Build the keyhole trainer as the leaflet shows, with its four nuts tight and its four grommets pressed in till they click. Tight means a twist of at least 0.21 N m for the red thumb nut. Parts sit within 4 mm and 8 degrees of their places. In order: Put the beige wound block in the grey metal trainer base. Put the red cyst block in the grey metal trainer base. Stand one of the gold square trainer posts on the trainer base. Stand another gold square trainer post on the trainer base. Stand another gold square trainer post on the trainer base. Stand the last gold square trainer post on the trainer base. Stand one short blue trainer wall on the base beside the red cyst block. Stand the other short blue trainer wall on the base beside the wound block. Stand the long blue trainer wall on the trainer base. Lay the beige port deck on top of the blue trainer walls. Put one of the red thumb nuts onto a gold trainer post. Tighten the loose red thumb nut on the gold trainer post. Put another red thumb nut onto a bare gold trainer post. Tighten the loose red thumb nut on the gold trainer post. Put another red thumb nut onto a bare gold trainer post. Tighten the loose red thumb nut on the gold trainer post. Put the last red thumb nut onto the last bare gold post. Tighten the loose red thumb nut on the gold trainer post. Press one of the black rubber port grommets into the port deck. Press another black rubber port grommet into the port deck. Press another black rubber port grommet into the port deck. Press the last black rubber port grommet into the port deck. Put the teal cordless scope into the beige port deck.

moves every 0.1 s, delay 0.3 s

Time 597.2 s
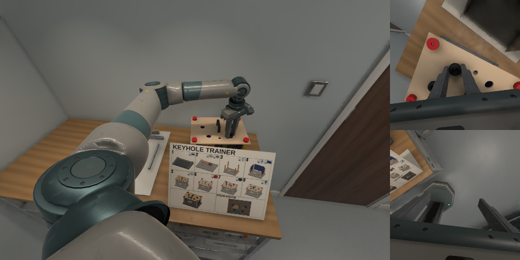C541 R616556259500600500567500426128e638504179 L547635399500600500418501443032e462571387 E547541

L500500499
L500497499
L500496499
hold
hold
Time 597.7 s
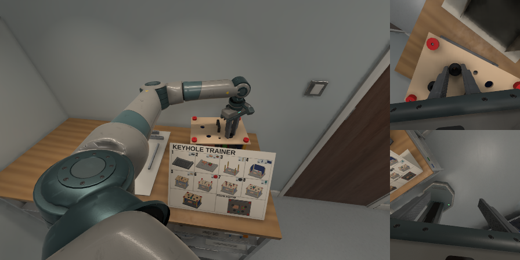C541 R616556259500600500567500426128e638504178 L546635398500600500418500443032e462571386 E547541

hold
L500496499500500500512
hold
hold
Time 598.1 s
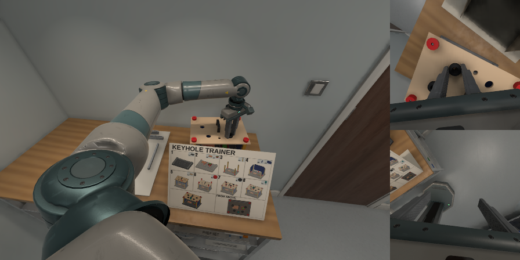C541 R616556259500600500567500426128e638504178 L546635397500600500418500443032e461571385 E547541

hold
hold
hold
hold
hold
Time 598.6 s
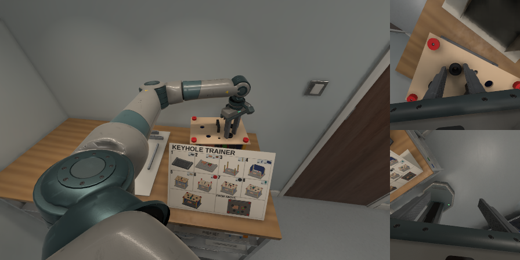C541 R616556259500600500567500426128e637504178 L546634398500600500418500443044e461570386 E547541

hold
L499499499
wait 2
L498489498
L495478498
L484467498
L469464497
L451469497
L438478497500499500500
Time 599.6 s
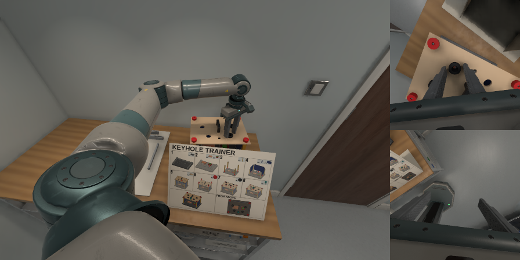C541 R616556259500600500567500426128e637504177 L545631397500600500418500443044e460568386 E547541

L429488496
L425497496499499501503
L425503495e430490481
L425507495499499501500e431488477
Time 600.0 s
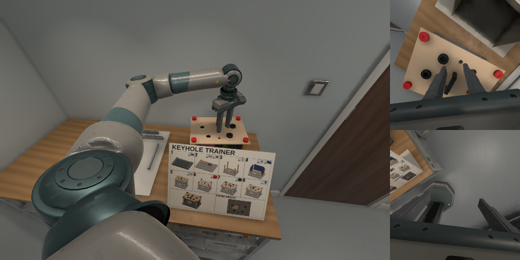C541 R616556259500600500567500426128e637504178 L530622397501600501418501443044e443564385 E547541

L426509495
L425511495500499500500
L426513495500499500500
L426514495
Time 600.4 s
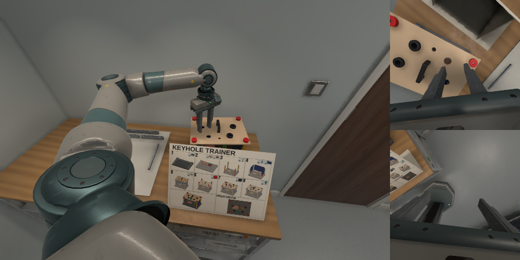C541 R616557259500600500567500426128e638504178 L507624396500600500418500442047e420561378 E547541

L426515495
L426516495500499501500
L426516496e453479460
L427517495500499500500e458479459
